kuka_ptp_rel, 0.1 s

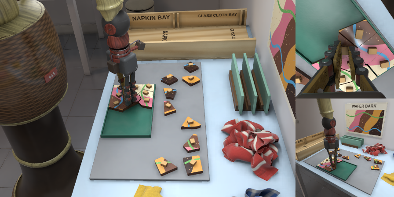R joints -9 27 45 100 2 8 115, 456 72 51, 0 0 -100, -95 30 0, 13. Torso joints 372. Camera 970 -654 768, -40 66 -64, 89 45 -9

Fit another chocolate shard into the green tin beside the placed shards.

PTP_REL {A1 0.01, A2 0.15, A3 0.02, A4 -0.13, A5 -0.05, A6 -0.04, A7 0.04}
GRIP(10.7)
